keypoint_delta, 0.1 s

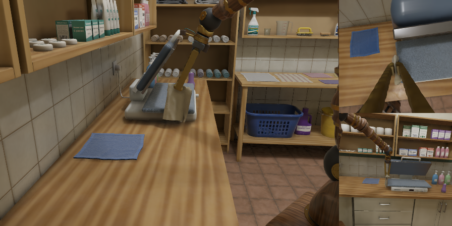R 46 309 1308, -41 91 2, 7 0 100, 4. Camera 1415, 0 32 95, 100 0 0

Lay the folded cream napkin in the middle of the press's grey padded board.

R500500500500500495501500504
